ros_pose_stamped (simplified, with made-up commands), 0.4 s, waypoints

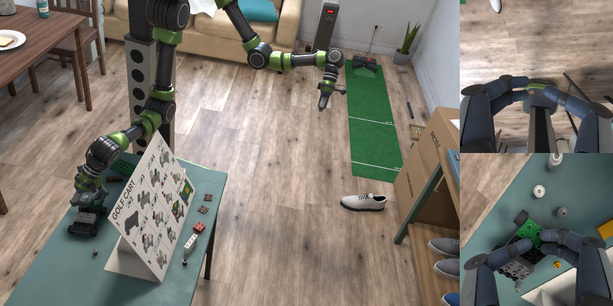R 33 -692 40, -3 -3 -100, 47 88 -4, 11, tips 0 -15 128, 12 13 130, -12 13 130. L 657 156 160, 0 0 -100, 5 -100 0, 20, tips 0 19 129, 12 -18 131, -12 -18 131. Base. Camera 747 -1443 1142, -22 73 -64, 92 37 10
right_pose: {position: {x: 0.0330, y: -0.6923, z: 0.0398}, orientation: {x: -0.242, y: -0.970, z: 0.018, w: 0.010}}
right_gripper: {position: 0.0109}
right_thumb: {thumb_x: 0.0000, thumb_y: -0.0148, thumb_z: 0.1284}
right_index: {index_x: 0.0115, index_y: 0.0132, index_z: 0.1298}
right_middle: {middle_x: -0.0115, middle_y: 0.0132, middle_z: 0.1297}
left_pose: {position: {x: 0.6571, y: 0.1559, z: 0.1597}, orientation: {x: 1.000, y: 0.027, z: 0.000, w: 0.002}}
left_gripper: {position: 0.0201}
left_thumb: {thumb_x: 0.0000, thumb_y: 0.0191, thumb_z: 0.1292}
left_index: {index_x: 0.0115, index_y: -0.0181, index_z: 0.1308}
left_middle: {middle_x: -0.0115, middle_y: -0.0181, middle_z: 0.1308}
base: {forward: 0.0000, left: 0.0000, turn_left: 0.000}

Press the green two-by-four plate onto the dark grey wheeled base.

right_pose: {position: {x: 0.0340, y: -0.6885, z: 0.0257}, orientation: {x: -0.242, y: -0.970, z: 0.011, w: 0.013}}
right_gripper: {position: 0.0000}
right_thumb: {thumb_x: 0.0000, thumb_y: 0.0054, thumb_z: 0.1141}
right_index: {index_x: 0.0115, index_y: -0.0027, index_z: 0.1204}
right_middle: {middle_x: -0.0115, middle_y: -0.0017, middle_z: 0.1225}
left_pose: {position: {x: 0.6576, y: 0.1539, z: 0.1600}, orientation: {x: 1.000, y: 0.026, z: 0.000, w: 0.002}}
left_gripper: {position: 0.0205}
left_thumb: {thumb_x: 0.0000, thumb_y: 0.0193, thumb_z: 0.1293}
left_index: {index_x: 0.0115, index_y: -0.0184, index_z: 0.1310}
left_middle: {middle_x: -0.0115, middle_y: -0.0184, middle_z: 0.1310}
base: {forward: -0.0003, left: 0.0002, turn_left: 0.001}
